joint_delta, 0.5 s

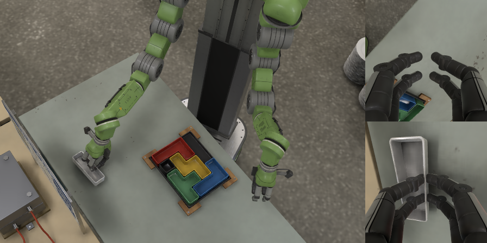R joints -2 14 36 53 141 102 -11, 664 -213 887, 32 -12 -94, -89 31 -34, 0, tips 18 -6 146, 18 6 145, -18 6 145, -18 -6 145. L joints 26 -6 52 82 126 141 -58, 505 399 987, 28 13 -95, 88 35 31, 12, tips 18 15 147, 18 -14 146, -18 -14 147, -18 14 146. Torso joints 743. Base. Camera 1211 336 2512, -47 -18 -86, -47 88 7

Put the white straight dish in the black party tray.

R486484570508443622451500t500528482i500462472m500464474r500538473 L501499500501500500500501i500500500m500500500 B500500500
